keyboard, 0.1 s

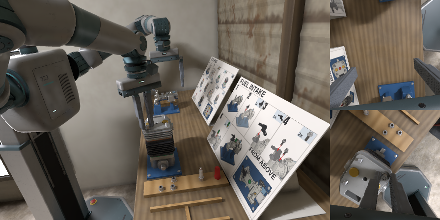R -100 301 605, 0 100 0, -86 0 -52, 21. L -20 270 917, 0 100 -1, -100 0 -7, 126. Base. Camera 493, -5 39 92, 99 13 0

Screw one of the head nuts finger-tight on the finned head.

R> q12
